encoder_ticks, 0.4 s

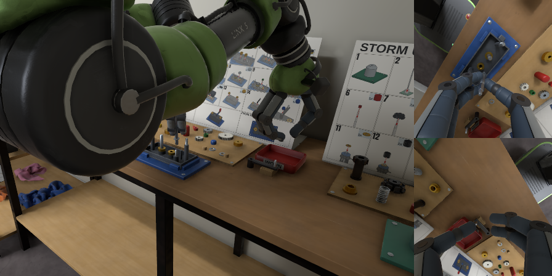R joints -1 -10 119 -23 -76 -145, 451 -255 111, 0 0 -100, -82 58 0, 21, tips 0 -20 129, 12 18 130, -12 19 130. L joints -45 2 102 -38 -92 -110, 419 -20 83, -1 0 -100, 86 52 -1, 0, tips 0 9 145, 12 -9 147, -12 -4 145. Torso joints 642. Base. Camera -50 -405 302, 78 51 -37, 56 -83 5
2031,1940,3398,1782,1182,403,21,0,-20,129,12,18,130,-12,19,130,1539,2072,3208,1613,998,797,0,0,9,145,12,-9,147,-12,-4,145,642,0,0,2048

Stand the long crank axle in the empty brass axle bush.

2031,1939,3398,1782,1182,403,21,0,-20,129,12,18,130,-12,19,130,1556,2072,3195,1655,988,780,0,0,5,142,12,-2,144,-12,-4,145,642,0,0,2048
